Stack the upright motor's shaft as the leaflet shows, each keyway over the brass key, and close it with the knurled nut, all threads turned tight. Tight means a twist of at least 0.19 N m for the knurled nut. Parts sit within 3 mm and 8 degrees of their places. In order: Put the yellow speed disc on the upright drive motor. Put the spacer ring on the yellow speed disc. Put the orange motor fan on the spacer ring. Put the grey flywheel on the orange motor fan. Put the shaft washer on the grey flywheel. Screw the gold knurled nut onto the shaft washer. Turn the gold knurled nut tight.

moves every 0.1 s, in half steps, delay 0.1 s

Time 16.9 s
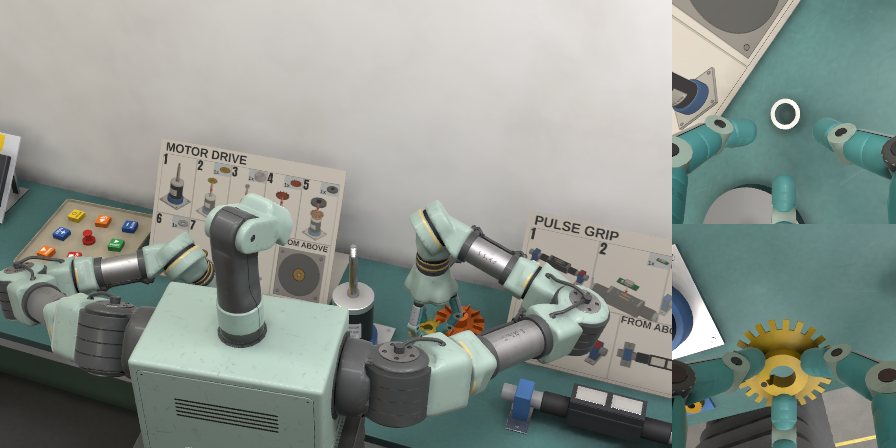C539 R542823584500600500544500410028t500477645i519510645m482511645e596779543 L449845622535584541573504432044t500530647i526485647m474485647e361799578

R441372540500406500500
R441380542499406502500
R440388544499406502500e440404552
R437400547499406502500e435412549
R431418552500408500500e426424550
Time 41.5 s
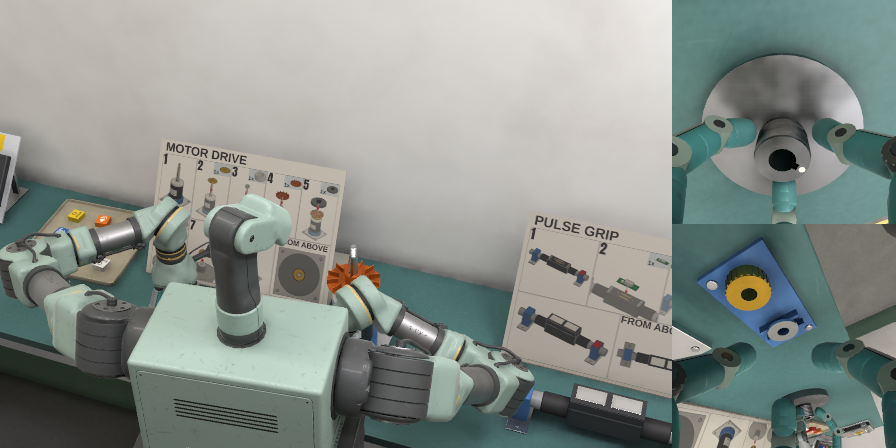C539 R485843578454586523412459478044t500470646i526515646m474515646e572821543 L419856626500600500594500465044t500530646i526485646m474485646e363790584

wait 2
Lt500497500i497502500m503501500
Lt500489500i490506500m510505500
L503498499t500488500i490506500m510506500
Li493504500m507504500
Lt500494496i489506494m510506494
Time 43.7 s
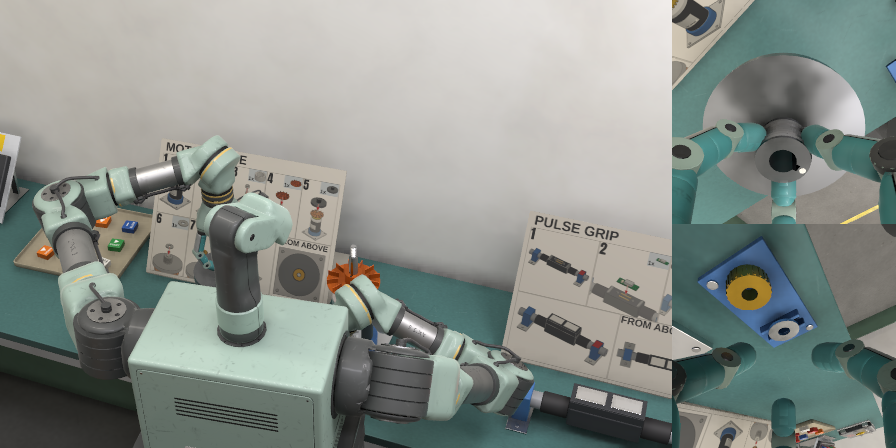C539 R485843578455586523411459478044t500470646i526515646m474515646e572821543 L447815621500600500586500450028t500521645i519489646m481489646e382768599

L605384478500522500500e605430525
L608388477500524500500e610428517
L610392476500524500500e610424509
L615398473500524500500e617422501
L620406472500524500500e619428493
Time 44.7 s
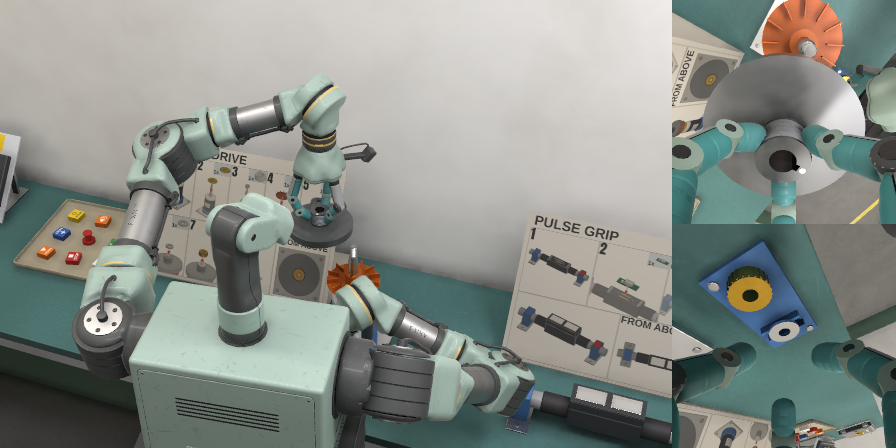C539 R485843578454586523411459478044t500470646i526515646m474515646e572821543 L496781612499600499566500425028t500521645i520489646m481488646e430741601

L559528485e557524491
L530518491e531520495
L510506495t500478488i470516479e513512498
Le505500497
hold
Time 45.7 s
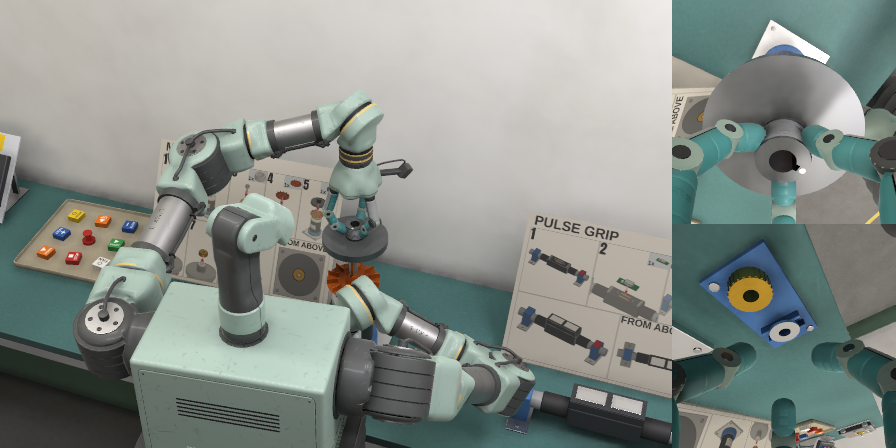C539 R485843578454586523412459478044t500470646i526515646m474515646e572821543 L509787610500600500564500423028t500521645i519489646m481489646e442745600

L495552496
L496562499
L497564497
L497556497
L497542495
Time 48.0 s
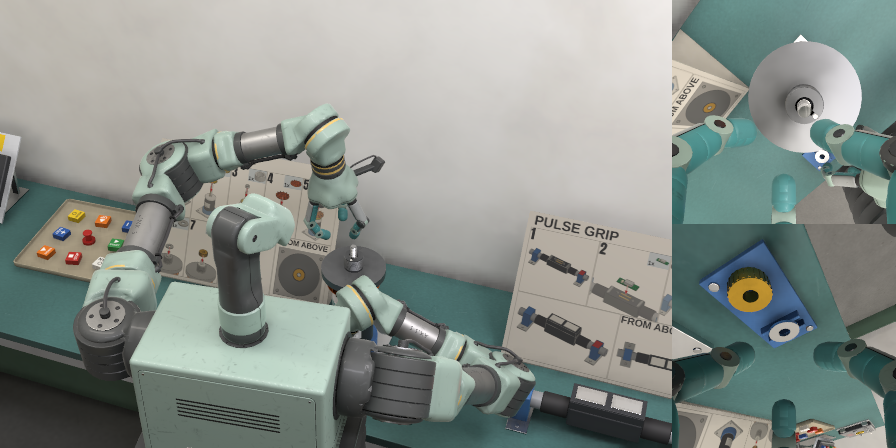C539 R485843578454586523412459478046t500469646i527516646m473515646e572821543 L501788612516597517583496444043t500529646i526485647m474485646e425753604

R496498499499500497500 L394510525507406450500e365548496
R482502505491500481500e472460563 L392526523497404451500e366552486
R465508510480498462500e440416618 L392538525488404452500e372562479
R448520517470498442500e399376661 L392548525479404454500e380564469
R446534519465500432500e371366657 L391554527473406454500e389576461
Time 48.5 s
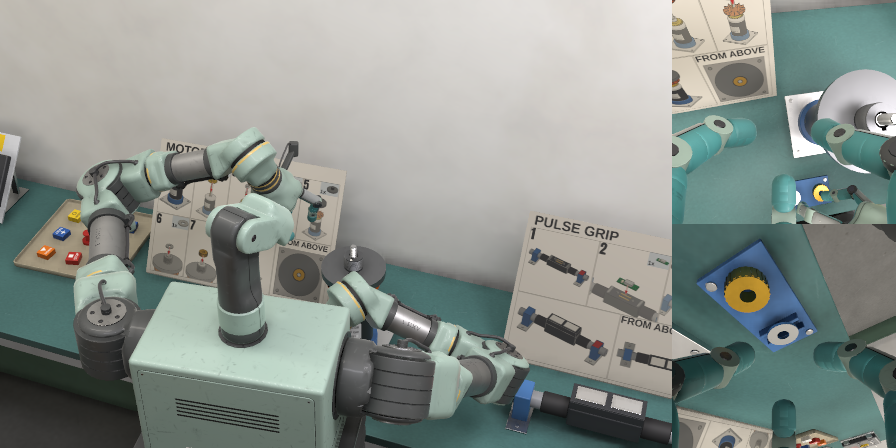C539 R483844578461590519409465479046t500469646i527516646m473515646e568816550 L479790618530588538594465506043t500529647i526485647m474485646e397764603

R455552515471500439500e373390618 L391558527466406456500
R472562510479500454500e400428572 L394562524461408456500
R489562503487500473500e442474530 L399566521459408458500
R498550499e472502508 L404568520459408458500
R503532497 L404572518460406460500
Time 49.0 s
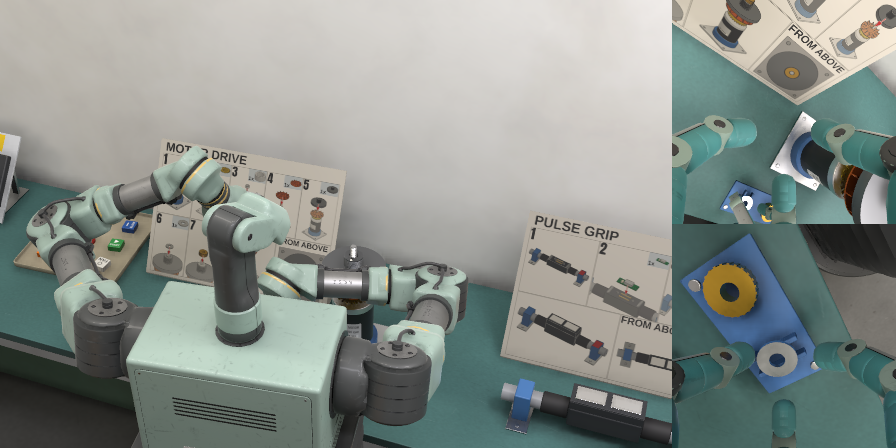C539 R475855581499600500402499482046t500469646i527516646m473515646e546797573 L456803623532587538553450569043t500529647i526485647m474485646e375781594

L402574518465406464500
L407576515478408470500e435554432
L416572514492414479500e443530440
L437562508505430491500e457510457
L457546503513448500500e472494477
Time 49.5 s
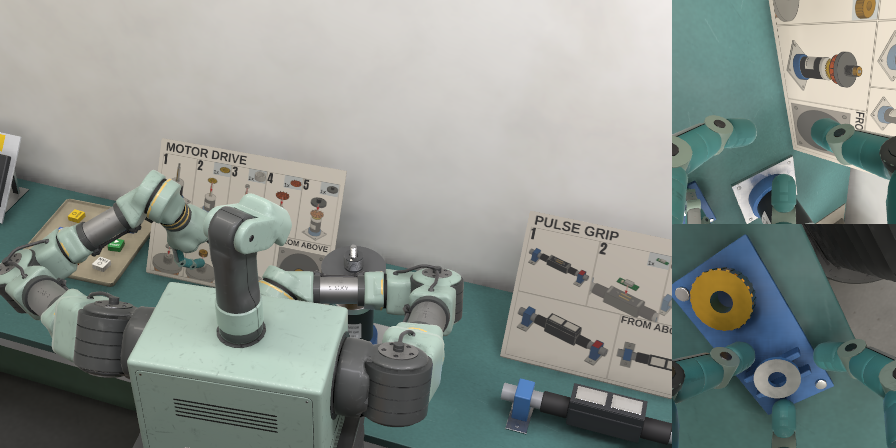C539 R475860581500600500402500483046t500469646i527516646m473515646e545798573 L437819627529587540485462592043t500529647i526485647m474485646e361796580

L479526500513470504500e488490492
Le496494499
hold
L501498498500498500500
hold
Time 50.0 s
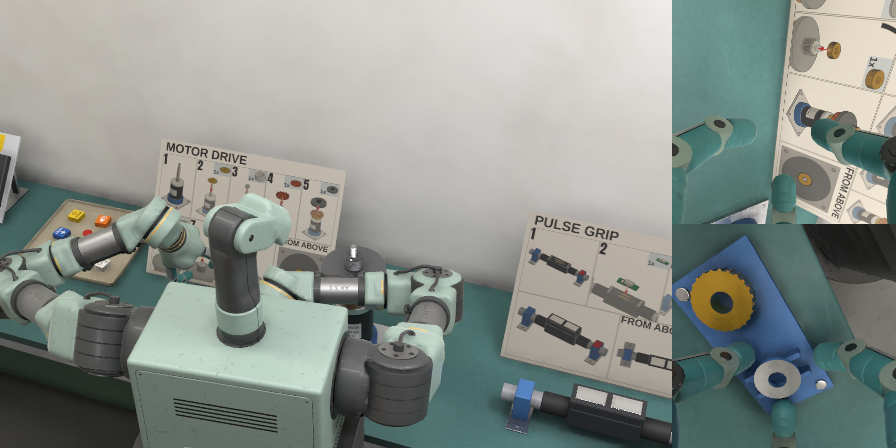C539 R475860581500600500402500483046t500469646i527516646m473515646e545798573 L431825629518584551465457583043t500529647i526485647m474485646e357795576

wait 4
L503498499
hold
hold
hold
Rt500503500i498498500m503498500
R503498497t500511500i491494500m510494500
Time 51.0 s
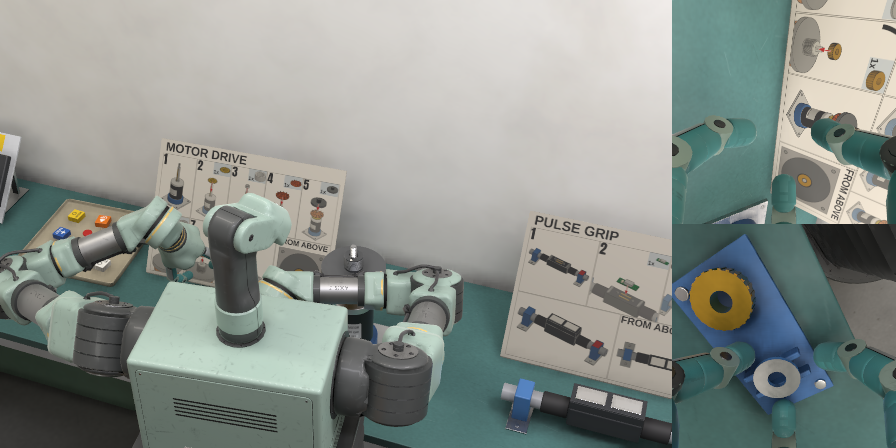C539 R475860581500600500402500483046t500469646i527516646m473515646e545798573 L431825629518584551464457583043t500529647i526485647m474485646e357795576

hold
Rt500502499i496498499m504498499
Rt500504498i493496497m507496496
Ri494497497
Rt500505499i494497498
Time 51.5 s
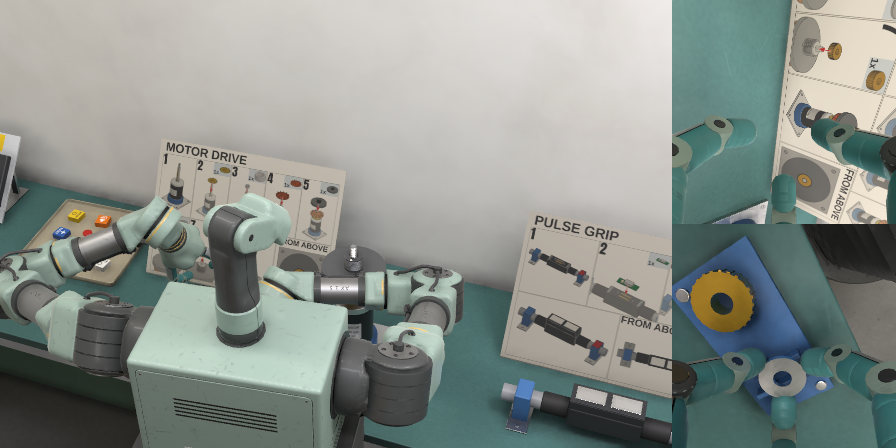C539 R476860581500600500402500482027t500478646i519510645m482511645e545798573 L431825629518584551464457583043t500529647i526485647m474485646e357795576

R501494498m506497498
R503480499
R503460497
R508428496t500504498
R514400496
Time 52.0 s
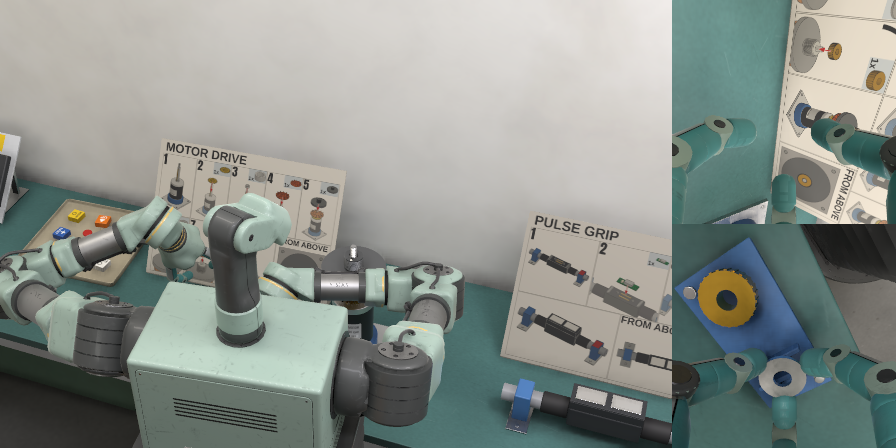C539 R476856581500600500402500482027t500478646i518510645m482511646e545797573 L431825629518584551464457583043t500529647i526485647m474485646e357795576

R524372497
R535356496
R545346497t500505498i494497497m506495497
R551344503t500506498i492496497m508495497
R557346512t500507497i491496496m509494496
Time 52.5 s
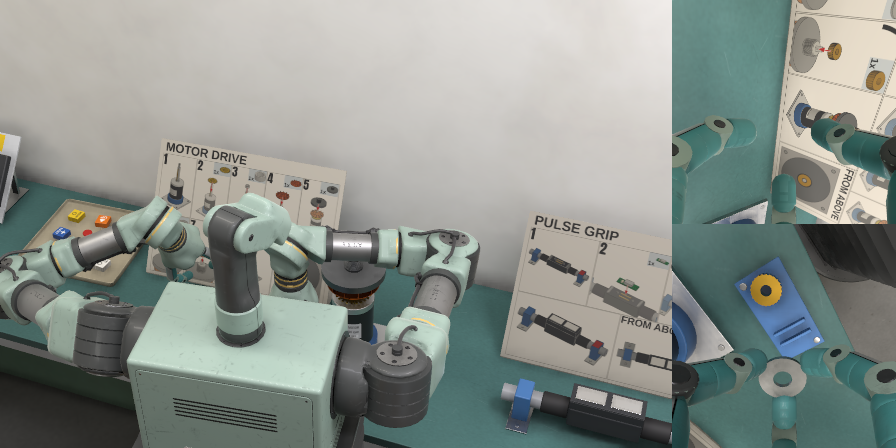C539 R482829581500600500402500483027t500479646i518510645m482511646e550780576 L431825629518584551464457583043t500529647i526485647m474485646e357795576

R562350522
R568356536i492496497
R574364552t500506498
R577384574t500504499i496497498m506497498
R579408590
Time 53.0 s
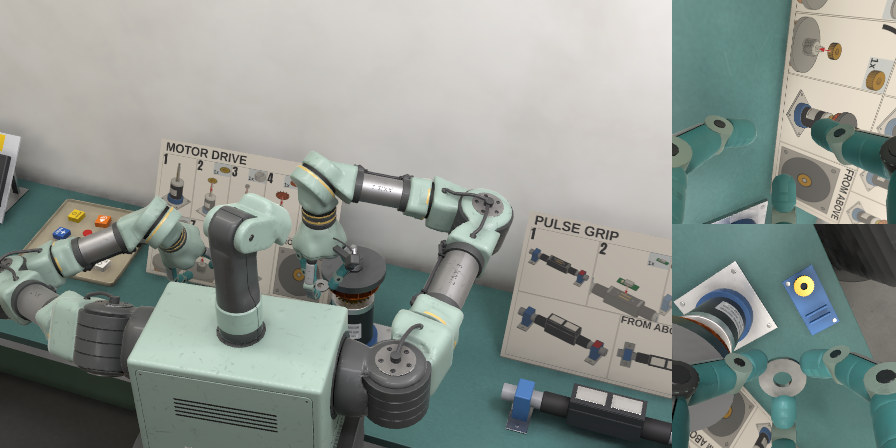C539 R495800588500600500402500482026t500479646i518511645m482510646e561757573 L431825629518584551464457583043t500529647i526485647m474485646e357795576

R572448598
R562484597 L501498498499500502500
R545516579503500499500
R528530557t500505497i493497497m507495496
R514524529t500506497i492496497m508494496 L503496499
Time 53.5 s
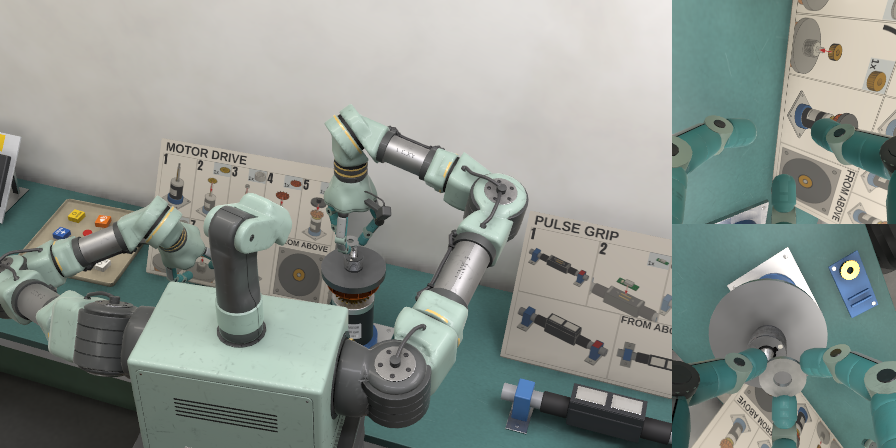C539 R508793607500600499402500482027t500479646i518510645m482511646e566746569 L431825629517584551464457583043t500529647i526485647m474485646e357795577

Rt500504498i495498498m505496497
R502502501t500504499m505497498
hold
hold
hold
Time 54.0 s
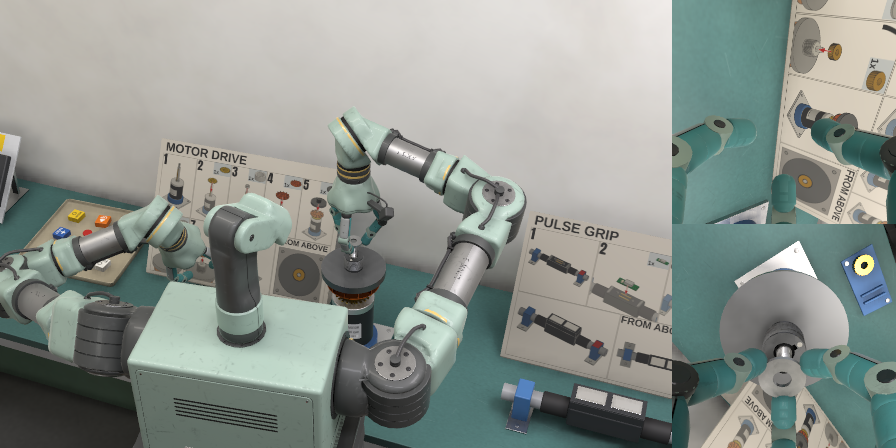C539 R509795610500600500402500482027t500478646i518511645m481511646e565748570 L431825629517584551464457583043t500529647i526485647m474485646e357795577

R501500496
R502504494
R502508494
R502510494
R501512496
R501512496
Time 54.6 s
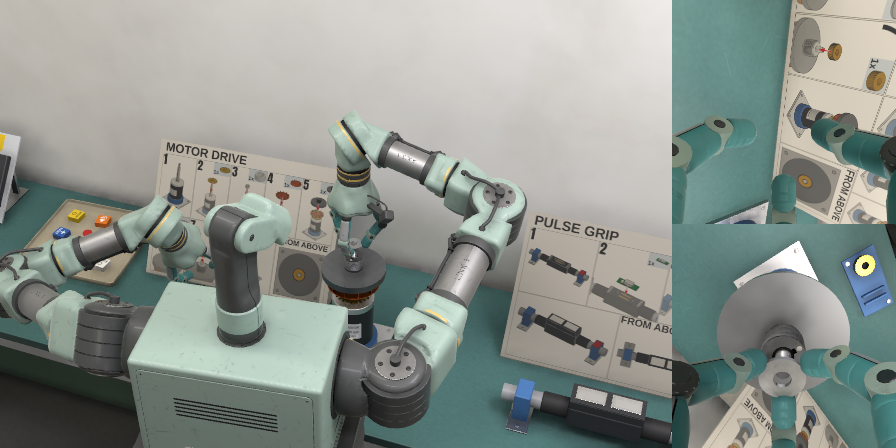C539 R509797610500600500402500482027t500478646i518511645m481511646e566749570 L431825629517584551464457583043t500529647i526485647m474485646e357795577

R501512496
R501512496
R503512497
R503512497
R503512497
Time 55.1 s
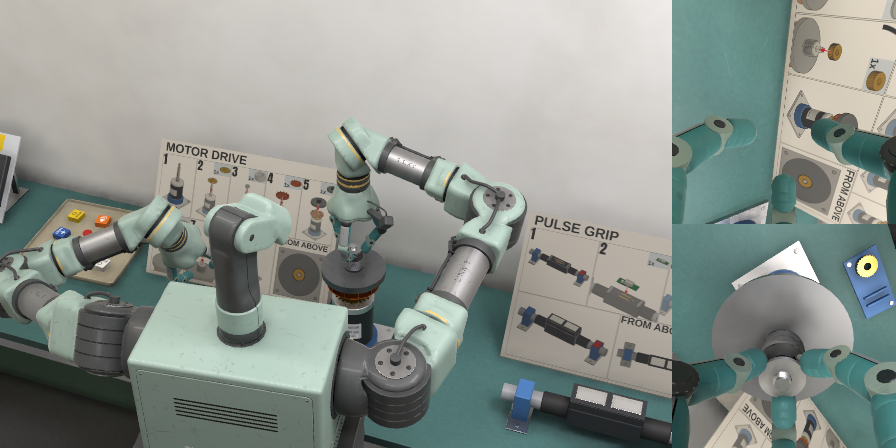C539 R509800610500600500402500483027t500478646i518511645m481511646e566751570 L431825629517584551464457583043t500529647i526485647m474485646e357795577

R501510496
hold
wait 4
R501500496
R501502496
Rt500505498i495497498m507497497
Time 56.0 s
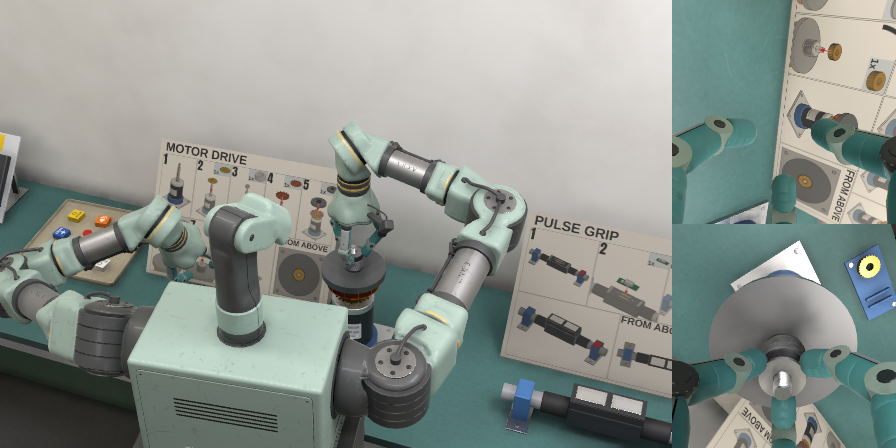C539 R509802610500600500402500483027t500478646i518511645m481511646e566753570 L431825629517584551464457583043t500529647i526485647m474485646e357795577

Rt500506498m507496497
R503500497i493496497m508496497
Rt500507497m509495496
hold
Rt500505498i494497498m507496498 L506498494501500498500
Rt500501499i498499499m502499499 L528506469492498491500
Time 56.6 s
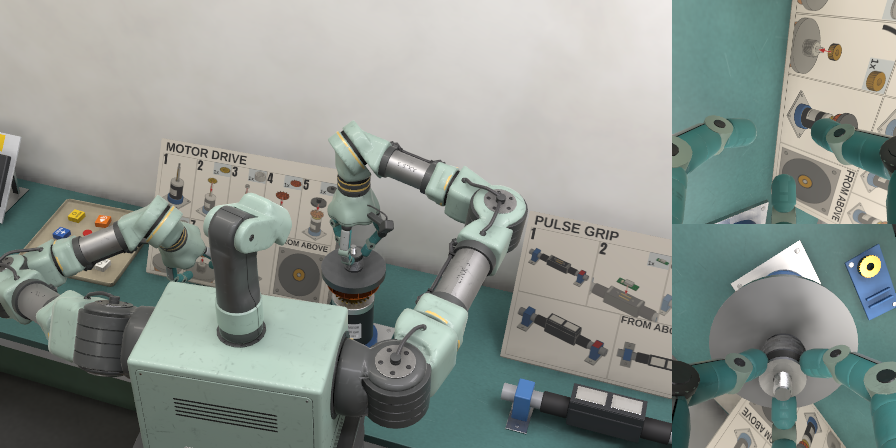C539 R509802610500600500402500483026t500479645i518510645m482511645e566753570 L431825629517584551464457583043t500529647i526485647m474485646e357795577

R501494496t500499500i501500500m499500500 L556516440483496480500
R501476496t500498500i502501500m498501500 L584528411470492470500
R504452495504500501500t500497500i503502500m497502500 L602536394462490461500
R512436487520500502500t500496500i504502500m497502500 L611538386454488459500
R527432475541500502500t500495500i504503500m496502500e556482461 L612538382450488459500
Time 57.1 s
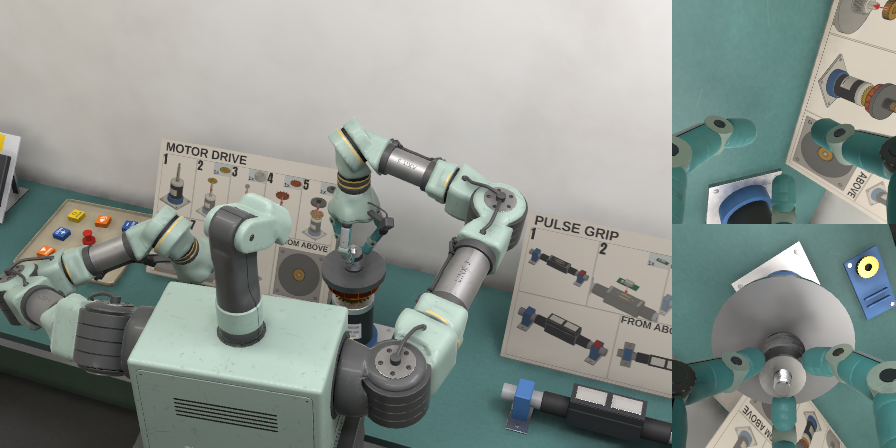C539 R509799609500600500402500483031t500476646i520512646m479512646e566751570 L442830617528587540456474586043t500529647i526485647m474485646e362802578

R555442458565498501500t500496501i504502501m496502501e594500435 L611536386448486465500e573582495
R584452451578498499500t500497501i503502501e618514409 L609536387448486471500
R617468448573500494500 L607536391450488480500e582566498
R640484454557502486500 L607536393452490485500e586558500
R654498462531504480500 L594532406457492491500
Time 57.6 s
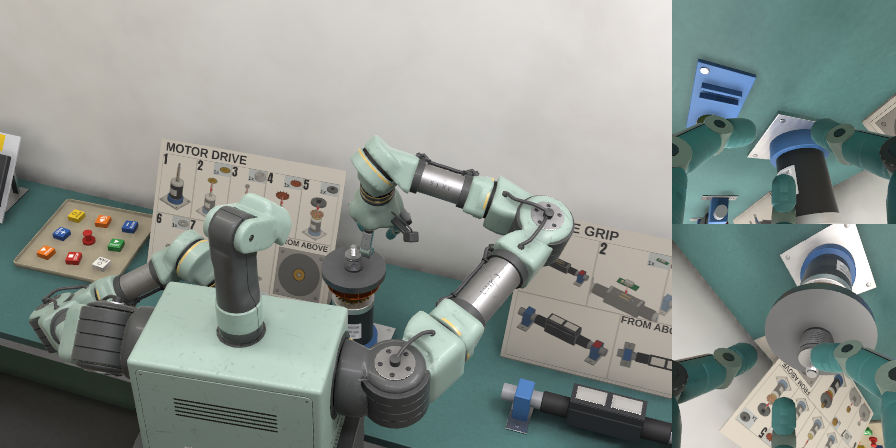C539 R521788604500591541402508483042t500471646i525515646m475514647e585750556 L466838593547587512446517582043t500529647i526485647m474485646e377818576

R660508472509506478500 L578528419464494493500e570538499
R658510478499508477500 L548518448478498497500
R651510478494508477500 L523508472
R632508478496506480500
R609508480497506484500 L499498496498500499500
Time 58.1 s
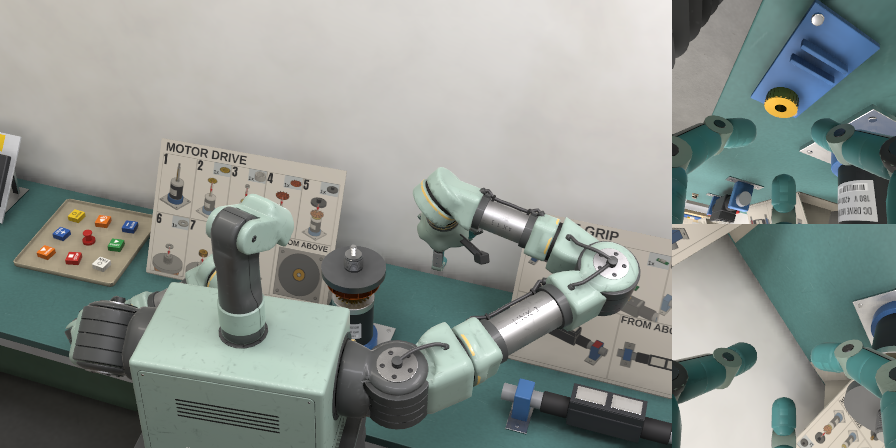C539 R554789598514584552403523489043t500471647i525515646m475514647e603752531 L481843578551586495444538574043t500529647i526485647m474485646e390826577

R571504487
L498498499
R509498499499500497500
R498498499
hold
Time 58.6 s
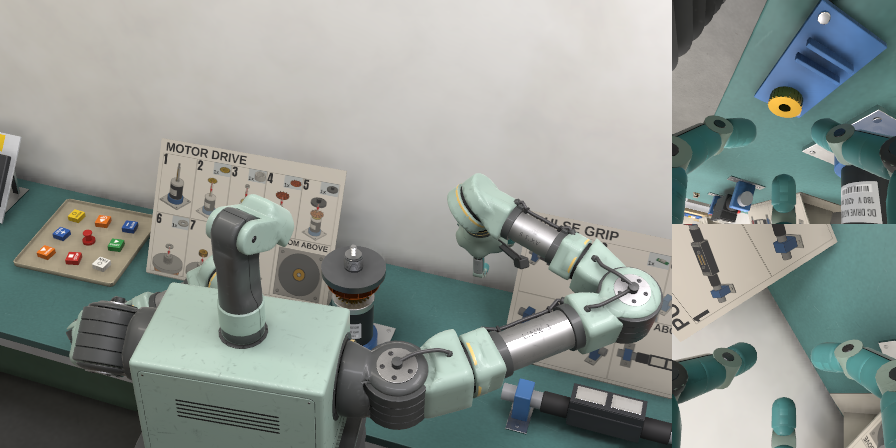C539 R570790596521584550405530490043t500471647i525515646m475514647e608754521 L481843577551586494444538574043t500529647i526485647m474485646e390826577

hold
hold
hold
R494496498 L496498499
R494494500 L494498498
hold
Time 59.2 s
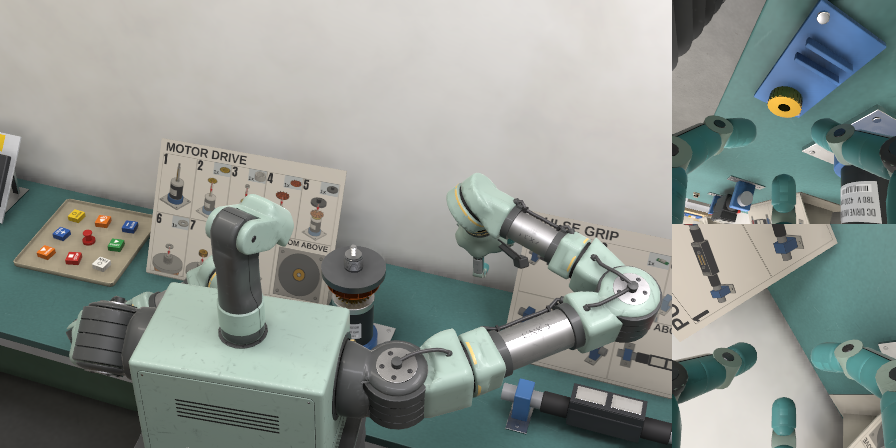C539 R569790596522584550405530490043t500471647i525515646m475514647e608754521 L481843578551586494444538574043t500529647i526485647m474485646e390826577

hold
R497496497
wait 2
L516502497504500522500e543460551
L534508492505500544500e592418596
L554518489508502568500e649376626
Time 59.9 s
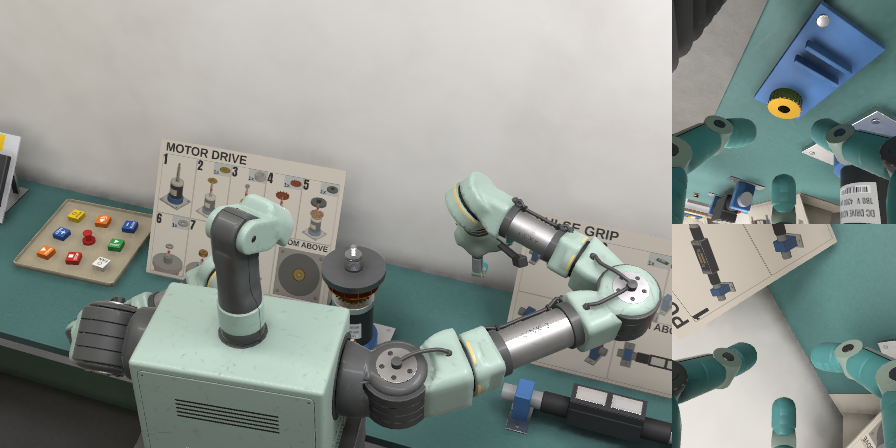C539 R569790596522584550405530490043t500471647i525515646m475514647e608754521 L481844577549587494444537574043t500529647i526485647m474485646e390825578

L557534491510500576500e675364611
L546552493510500568500e657386574
L528564496509500551500e616424538
L509562497506500529500e565462514
L499552497e528484505
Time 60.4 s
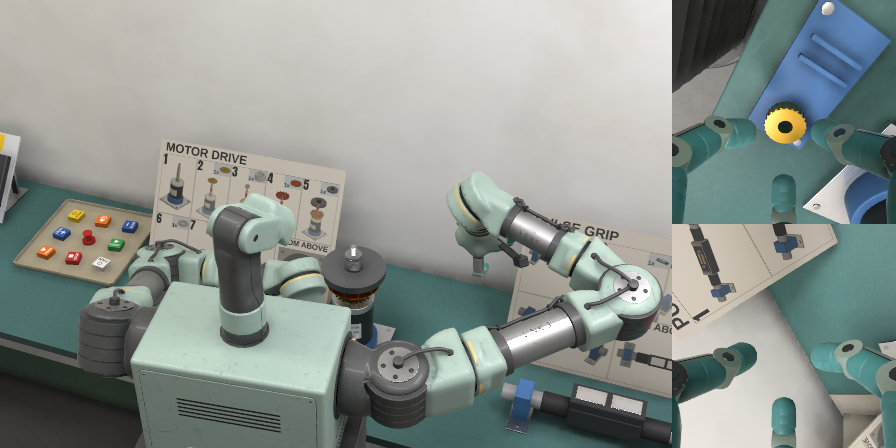C539 R570790596521584549405530490043t500471647i525515646m475514647e608753521 L490852576505600499434504575043t500529647i526485647m474485646e421802597

L496532499e506496502
hold
hold
hold
hold
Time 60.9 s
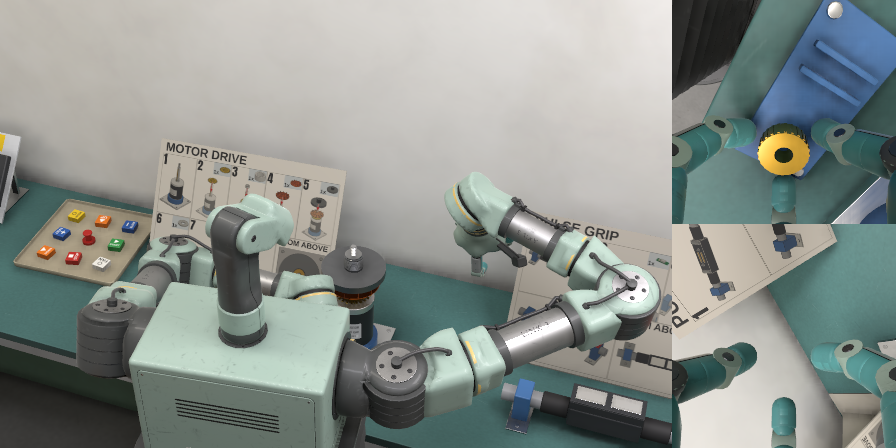C539 R569790596522584550405530490043t500471647i525515646m475514647e608753521 L490860576500600500434500575043t500529647i526485647m474485646e424800598

hold
Lt500491500i493504500m507504500
Lt500497500i498501500m501501500
Lt500495498i493504498m506504498
Lt500495500i496503500m504503500
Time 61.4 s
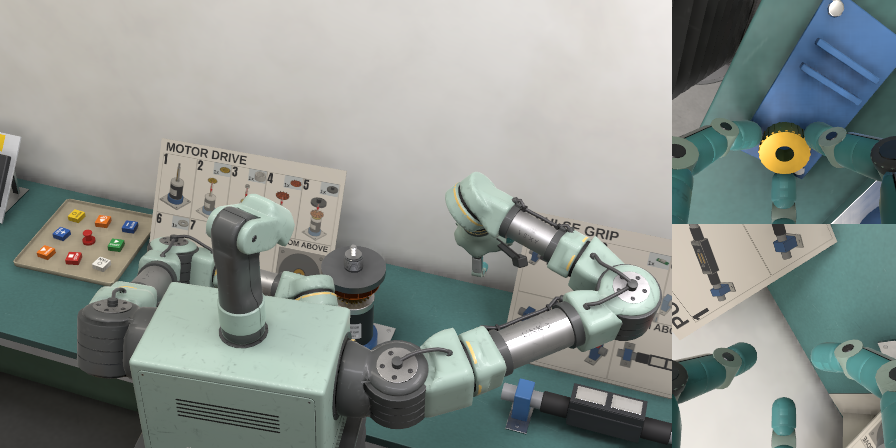C539 R569790596522584550405530490043t500471647i525515646m475514647e608753521 L490860576500600500434500575035t500525647i522487647m477487646e424800598

Lt500496500m503502500
Lt500502501i502499501m500500501
Lt500497498i495503497m504502498
Lt500492497i490506495m509505496
hold
Li492505497
L499488497
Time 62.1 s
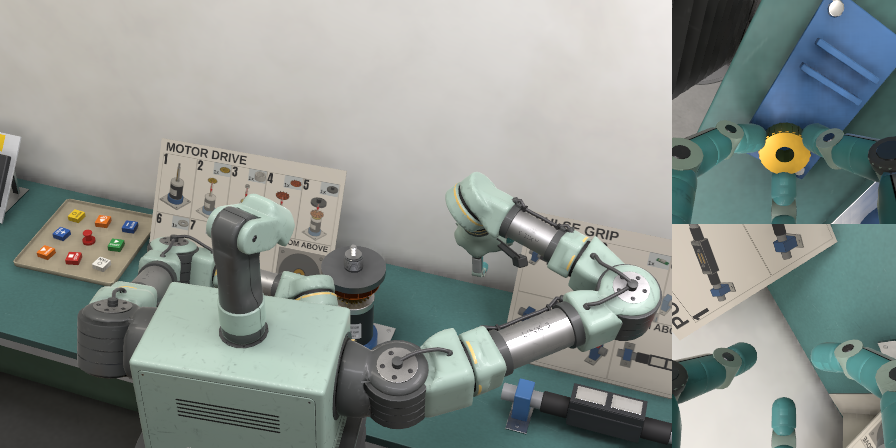C539 R569790596522584550405530490043t500471647i525515646m475514647e608753521 L490860576500600500434500575028t500522646i519489646m481489646e424800598

L499472497e505470512
L497446497500496500500t500494497e507450519
L495420494500492500500e508436521
L493392489500480500500t500493497i491505496
L490368484500466500500t500492497i490506495m509506496
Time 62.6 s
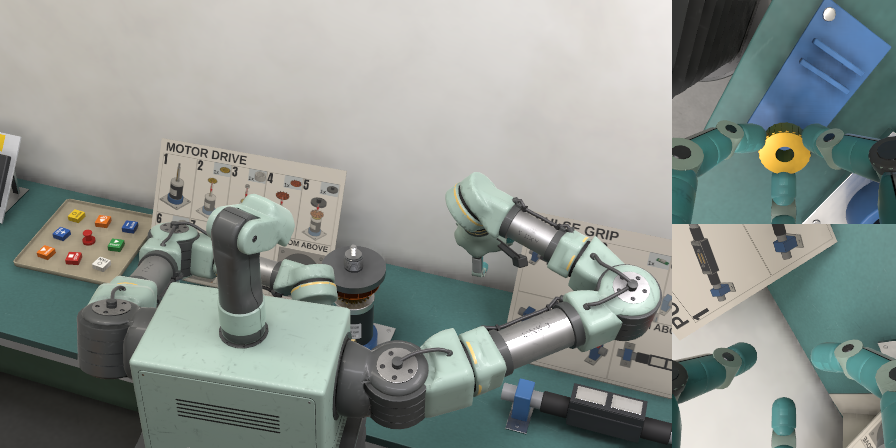C539 R569790596522584550405530490043t500471647i525515646m475514647e608754521 L490851576500600500432500573028t500522646i519489646m481489646e425794600

L489352488500450500500t500491496i489507494m510507495
L491344495500436500500i488507494m511507494
L495344509500426500500
L499350523500418500500i489507495m511507495
L505360537498412499500
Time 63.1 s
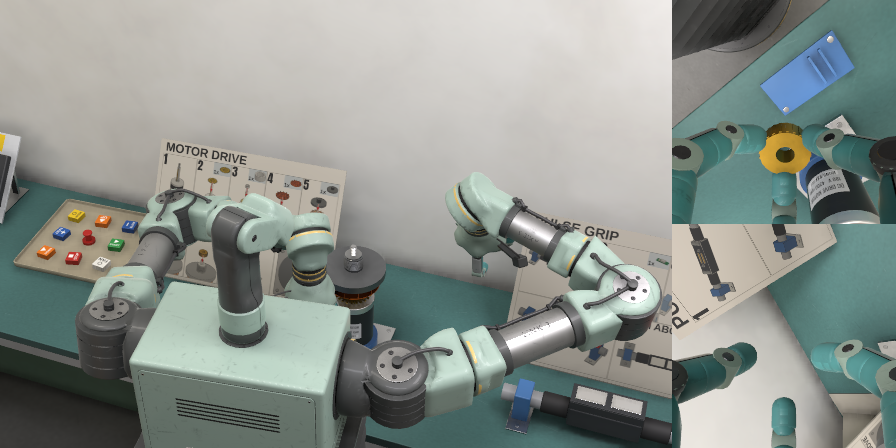C539 R569790596522584550405530490043t500471647i525515646m475514647e608753521 L489821575500600500409500541027t500522646i518489646m482490645e427778604

L511372552498410499500
L520386565500410500500
L529398576500410500500
L540412588500410500500
L551430598500412500500
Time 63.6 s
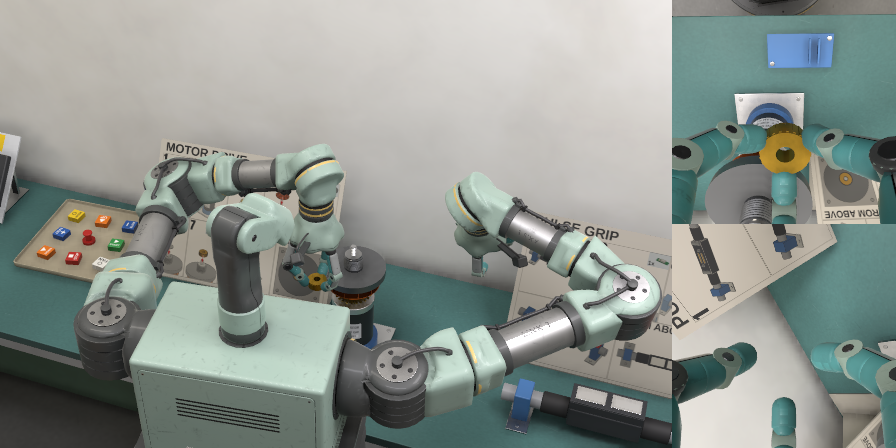C539 R569790596522584550405530490043t500471647i525515646m475514647e608753521 L493796588500600500403500477027t500522646i518489646m481490645e429762605

L559454598503422499500
L564484589503438499500
L559508573503458499500
L548522553
L532522533502490501500
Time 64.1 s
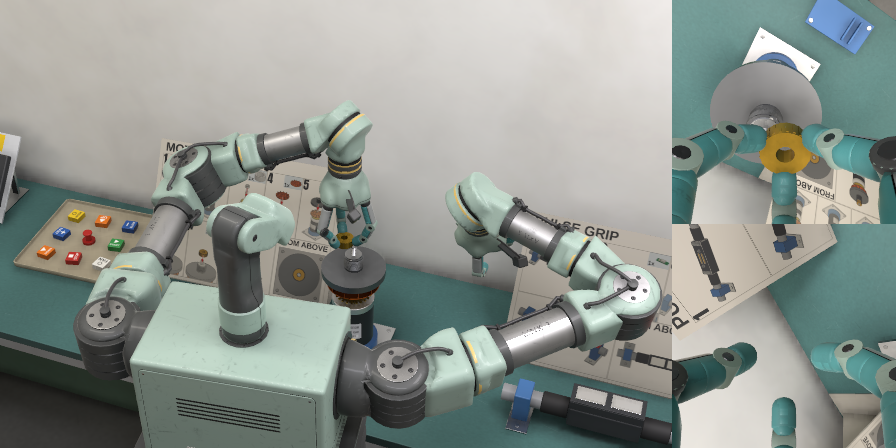C539 R569790596522584550405530490043t500471647i525515646m475514647e608753521 L506790607500600499424499435027t500522646i518489646m481490645e438754602

L516514516
hold
hold
hold
hold
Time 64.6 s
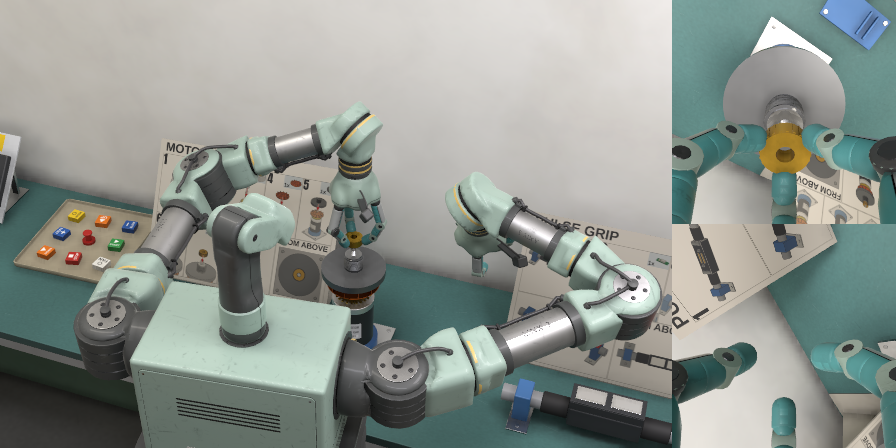C539 R569790596522584550405530490043t500471647i525515646m475514647e608753521 L509793610499600500426499433027t500522646i518489646m481490645e443755601

L496502499501500498500
L496506499
L496510499
L497510497
L497512497
L497512497
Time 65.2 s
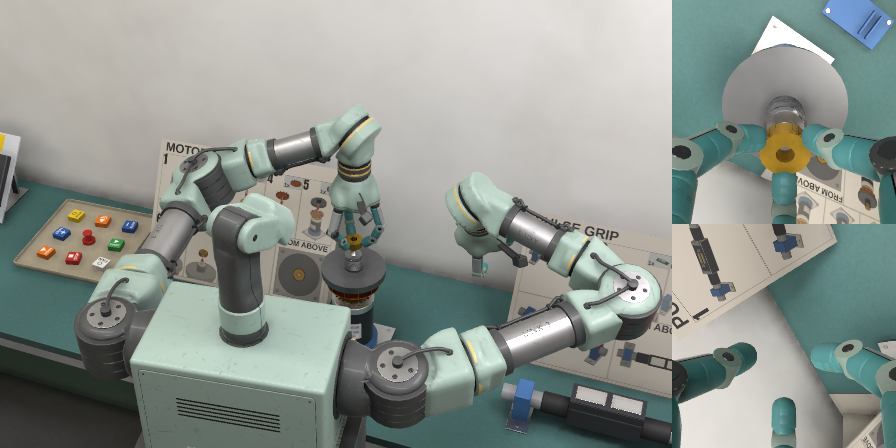C539 R569790596522584550405530490043t500471647i525515646m475514647e608753521 L509795610500600500426500433027t500522646i518489646m481490645e442757601

L499512497
L499512497
L498510499
L497506497t500490496i490508495
L497502497
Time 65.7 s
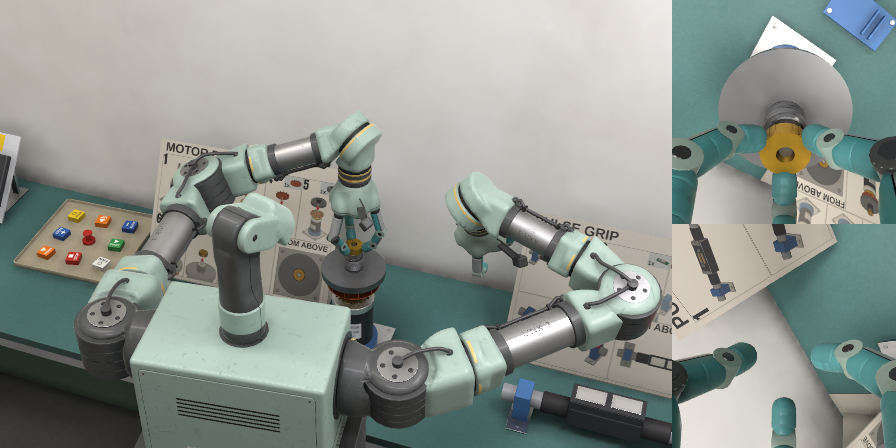C539 R569790596522584550405530490043t500471647i525515646m475514647e608753521 L509798610500600500426500433027t500522646i518489646m481490646e442759602

hold
hold
L497498497500548500500t500489496i489509495m512508494
L497498497500594500500t500488495i488509494m513509493
L497498497500632500500e498480499
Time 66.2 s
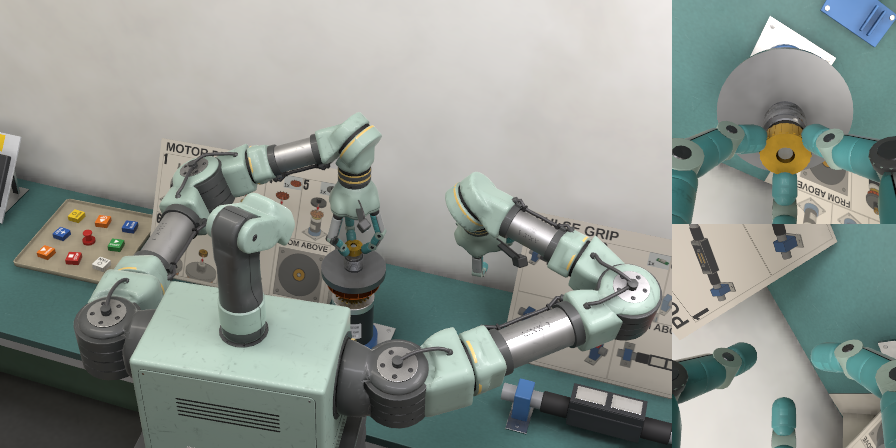C539 R569790596522584550405530490043t500471647i525515646m475514647e608753521 L509798610500600500419500442027t500522646i518489646m481490646e442759602

L497498497500644500500i488510493m514508493
L498498499500646500500
L498498499500648500500
L498498499500646500500
L498498499500646500500
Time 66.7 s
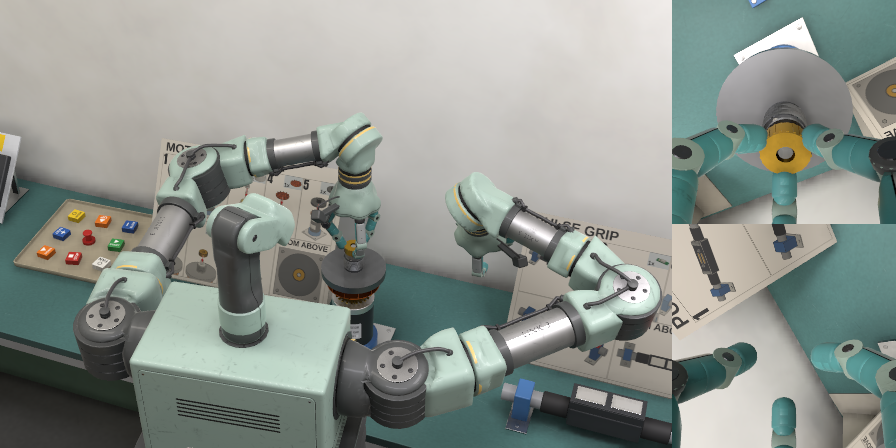C539 R569790596522584550405530490043t500471647i525515646m475514647e608753521 L509798610500600500408500539027t500522646i518490646m482490645e441753602

L498498499500646500500
L498498499500648500500
L498498499500648500500e499482496
L498498499500648500500
L498498499500646500500i486509493m512509493
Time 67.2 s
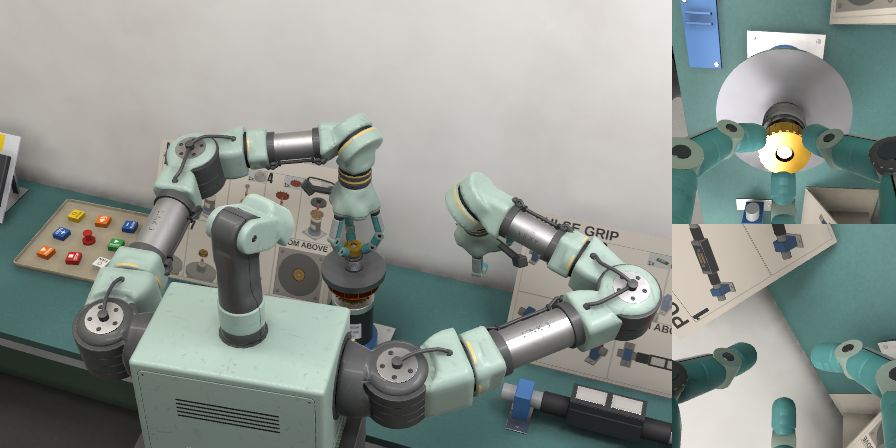C539 R569790596522584550405530490043t500471647i525515646m475514647e608753521 L509798610499600500488500599027t500522646i519489646m482489645e440747601

L498498499500646500500
L498498499500646500500
L498498499500648500500
L501498498500648500500
L501498498500648500500
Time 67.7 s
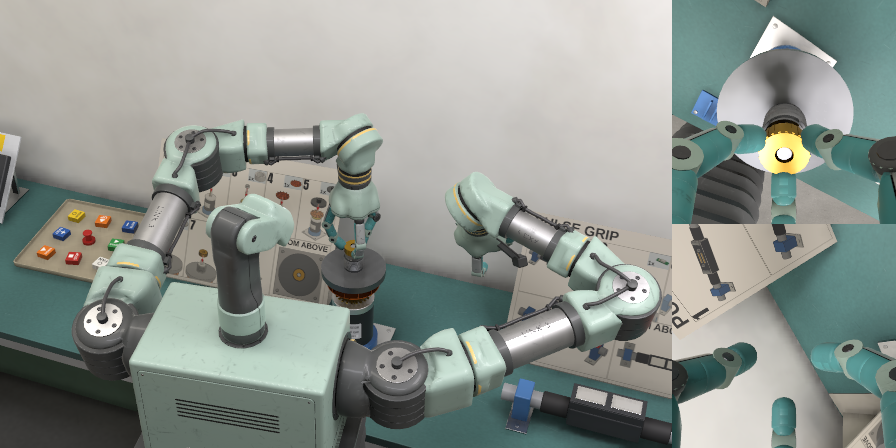C539 R569790596522584550405530490043t500471647i525515646m475514647e608753521 L509798610499600500580501560027t500521646i518489646m482489645e439742600

L501498498498648499500
L499498497498648499500e503494497
L499498497501648498500
L499498497501648498500i488511493m513510493
L499498497501648498500
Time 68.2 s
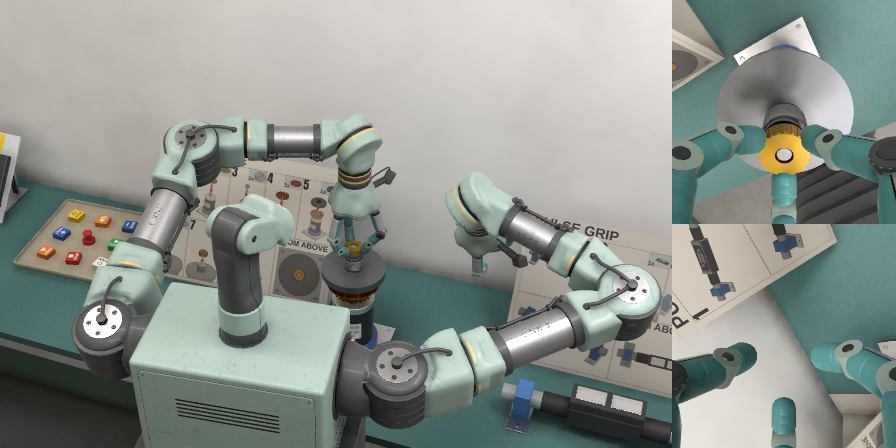C539 R569790596522584550405530490043t500471647i525515646m475514647e608754521 L509798610500600500592500460027t500521646i518488646m481489645e439739599

L499498497500646500500
L499498497500646500500
L499498496500646500500
L499498497500648500500
L499498497500640500500
